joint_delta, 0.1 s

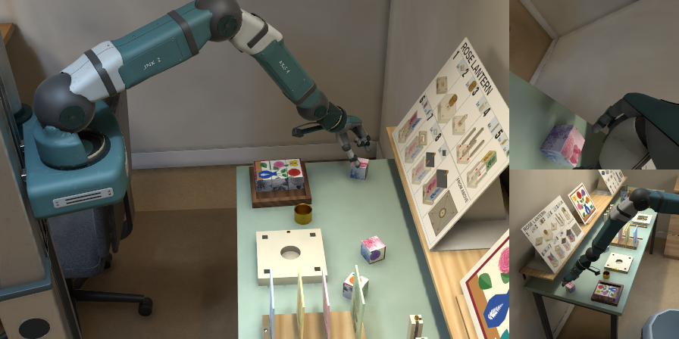R joints -11 67 80 -13 -44, 741 122 63, 34 -36 -87, 71 70 -1, 36, tips 15 12 124, 15 82 126, 6 43 74. Torso joints 752. Base. Camera 107 -1202 1129, 20 77 -60, 96 -29 -4

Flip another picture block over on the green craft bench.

R494519481515382501t500500500i500500500m500500500 B500500500
